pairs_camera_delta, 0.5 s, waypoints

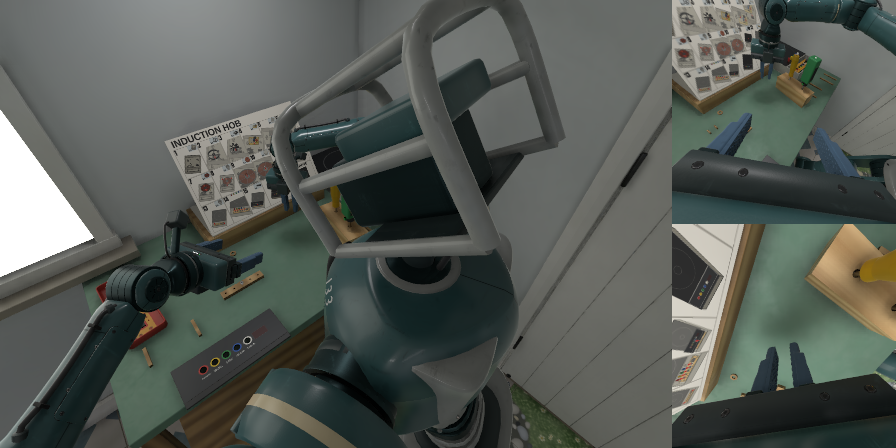R -136 -52 995, 2 74 67, 97 14 -18, 18. L -196 54 644, 36 -16 92, 92 24 -32, 86. Base. Camera 1488, -3 -74 -67

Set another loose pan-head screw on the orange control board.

R: position x=-107 y=+155 z=-70 rotation rx=-1.1 ry=-10.8 rz=-9.8 | L: position x=+0 y=+0 z=+0 | base forward=+0 left=+0 turn_left=+0.0
